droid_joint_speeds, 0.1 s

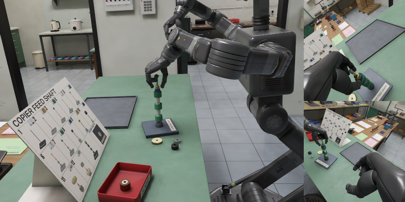R joints 138 71 -100 117 120 -67 35, 376 -194 337, -17 39 -91, 92 40 0, 26, tips 15 18 124, 15 75 125, 6 44 74, -10 40 66, -21 39 59. L joints 114 53 -95 124 75 -68 72, 451 130 205, -2 -17 -98, -99 13 0, 14, tips 14 -26 124, 15 -68 126, 6 -43 74, -10 -40 66, -22 -39 59. Torso joints 251. Base. Camera 364 1199 540, 10 -93 -35, -99 -8 -6

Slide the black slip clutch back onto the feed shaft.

[0.00, 0.00, 0.00, 0.00, 0.00, 0.00, 0.00, 0.73, 0.000, 0.000, 0.000, 0.000, 0.000, 0.000, 0.000, 0.000, 0.000, 0.000, 0.000, 0.000, 0.000, 0.000, 0.000, 0.00, 0.06, 0.00, 0.00, 0.02, 0.01, -0.06, 0.85, 0.000, 0.000, 0.000, 0.000, 0.000, 0.000, 0.000, 0.000, 0.000, 0.000, 0.000, 0.000, 0.000, 0.000, 0.000, 0.000, 0.000, 0.000, 0.00]
